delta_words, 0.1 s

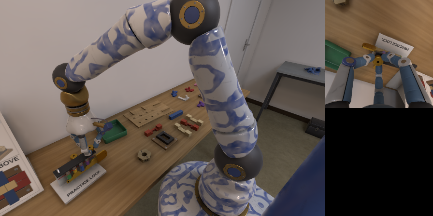R -225 419 388, 1 100 0, -73 1 -69, 20, tips 0 -19 146, 14 7 146, -16 9 146. Base. Camera 529, 3 54 84, 100 -5 0

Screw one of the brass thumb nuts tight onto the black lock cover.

R left 2 down 1 cw 30 close 15t500511496i485493492m513492493 B500500500
